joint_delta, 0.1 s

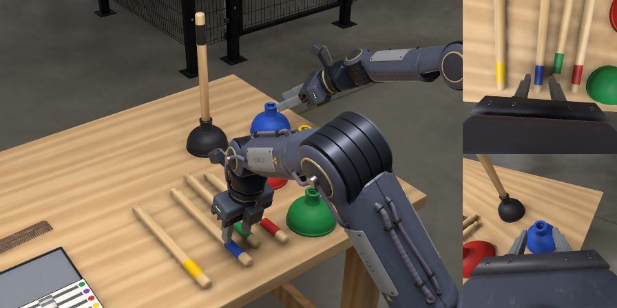R joints 6 52 -17 57 58 35 98, 777 -290 101, 77 34 -55, 41 -91 0, 52. L joints -17 35 -6 91 -23 45 13, 552 131 62, 25 -5 -97, -19 -98 0, 37. Torso joints 405. Camera -97 790 869, 59 -59 -56, -72 -69 -3

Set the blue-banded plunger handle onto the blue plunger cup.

R503555500438500498515497 L505530493506491464503497
